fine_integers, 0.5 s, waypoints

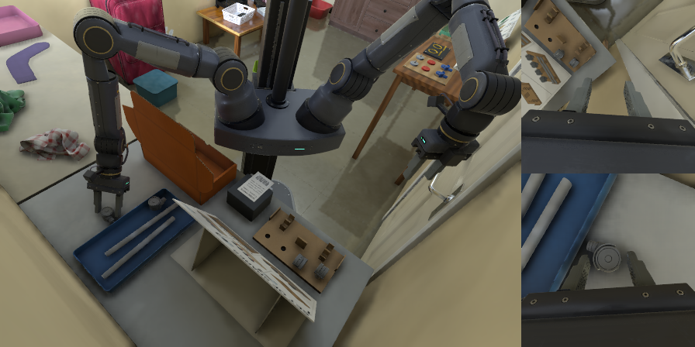R 323 -565 26, 53 -12 -84, -22 -98 -1, 54. L 461 249 403, 0 0 -100, 0 100 0, 46. Base. Camera 857 -229 868, -63 16 -76, 9 99 13
32257,-56507,2582,29397,-3296,8711,5369,46139,24893,40316,-5,-31416,10,4635,0,0,0

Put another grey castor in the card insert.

32677,-56780,2763,30178,2224,10300,5369,46167,24841,40320,-5,-31414,13,4635,16,-19,3
